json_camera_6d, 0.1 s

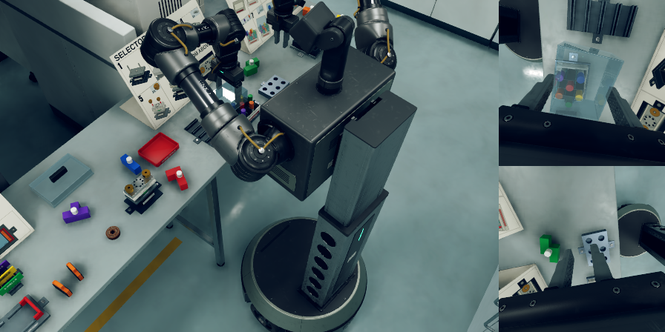R 119 -462 1689, 0 59 81, 80 49 -36, 27. L -72 -254 1560, 0 60 80, -72 -56 41, 81. Base. Camera 1251, 0 -59 -80
{"right": {"position": [0.119, -0.462, 1.689], "rotation": [0.606, -0.642, 0.470, 0.796, 0.486, -0.361], "gripper": 0.027}, "left": {"position": [-0.072, -0.254, 1.560], "rotation": [-0.695, 0.575, -0.431, -0.719, -0.558, 0.415], "gripper": 0.081}, "base": [0.000, 0.000, 0.000]}

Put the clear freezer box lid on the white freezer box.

{"right": {"position": [0.119, -0.462, 1.688], "rotation": [0.605, -0.642, 0.471, 0.796, 0.487, -0.360], "gripper": 0.027}, "left": {"position": [-0.031, -0.273, 1.576], "rotation": [-0.626, 0.627, -0.464, -0.780, -0.503, 0.374], "gripper": 0.068}, "base": [0.000, 0.000, 0.000]}
